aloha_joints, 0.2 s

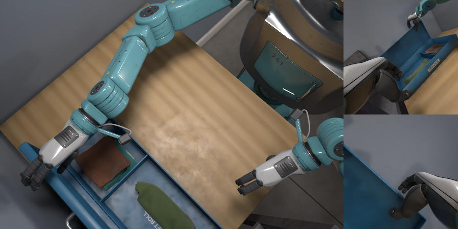R joints 91 24 -54 61 18 -41 43, 830 -225 1116, 71 0 -71, 71 0 71, 57, tips 15 11 124, 21 82 125, 4 83 125. L joints 79 36 -46 134 43 -99 60, 503 110 1047, 28 -13 -95, -93 20 -31, 41, tips 15 -19 124, 21 -75 126, 4 -75 125. Torso joints 224. Base. Camera 682 9 1773, -22 -20 -96, -69 72 1
[1.383, 0.630, -0.811, 2.331, 0.756, -1.734, 1.042, 0.42, 0.015, -0.019, 0.124, 0.021, -0.075, 0.126, 0.004, -0.075, 0.125, 1.594, 0.422, -0.943, 1.065, 0.316, -0.719, 0.746, 0.59, 0.015, 0.011, 0.124, 0.021, 0.082, 0.125, 0.004, 0.083, 0.125, 0.224, 0.000, 0.000, 0.000]

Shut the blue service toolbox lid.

[1.383, 0.630, -0.811, 2.331, 0.756, -1.734, 1.042, 0.42, 0.015, -0.019, 0.124, 0.021, -0.074, 0.125, 0.004, -0.074, 0.125, 1.582, 0.423, -0.941, 1.068, 0.304, -0.713, 0.755, 0.59, 0.015, 0.011, 0.124, 0.021, 0.083, 0.125, 0.004, 0.083, 0.125, 0.224, 0.000, 0.000, 0.000]
